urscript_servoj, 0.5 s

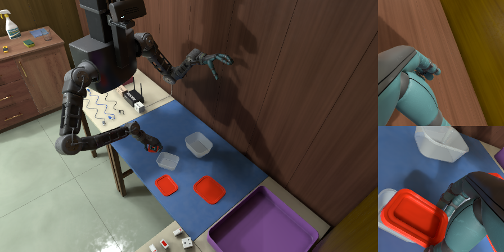R joints 35 50 -88 122 4 -53 63, 351 -82 56, 2 2 -100, 86 50 3, 59, tips 15 9 125, 24 84 125, 6 81 125, -10 41 60. L joints 18 25 0 130 16 -41 28, 590 242 557, 88 -28 -38, -43 -10 -90, 96, tips 15 12 123, 21 -106 124, 4 -106 125, -13 -107 122. Torso joints 449. Base. Camera 1040 -880 1312, -35 62 -70, 84 54 6
servoj([0.6128, 0.8723, -1.5282, 2.1277, 0.0667, -0.9280, 1.0975]) # right
rq_move(98) # right
set_thumb([0.015, 0.009, 0.125]) # right
set_index([0.024, 0.084, 0.125]) # right
set_middle([0.006, 0.081, 0.125]) # right
set_ring([-0.010, 0.041, 0.060]) # right
servoj([0.3086, 0.4373, 0.0013, 2.2719, 0.2748, -0.7123, 0.4902]) # left
rq_move(0) # left
set_thumb([0.015, 0.012, 0.123]) # left
set_index([0.021, -0.106, 0.124]) # left
set_middle([0.004, -0.106, 0.125]) # left
set_ring([-0.013, -0.107, 0.122]) # left
set_torso([0.449])
set_base([0.000, 0.000, 0.0000])

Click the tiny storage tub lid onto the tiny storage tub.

servoj([0.6052, 0.8184, -1.5398, 2.1031, 0.0727, -0.9576, 1.0789]) # right
rq_move(139) # right
set_thumb([0.015, 0.012, 0.125]) # right
set_index([0.023, 0.082, 0.125]) # right
set_middle([0.006, 0.080, 0.125]) # right
set_ring([-0.010, 0.041, 0.062]) # right
servoj([0.3083, 0.4359, 0.0005, 2.2724, 0.2732, -0.7125, 0.4903]) # left
set_base([0.000, 0.000, -0.0003])
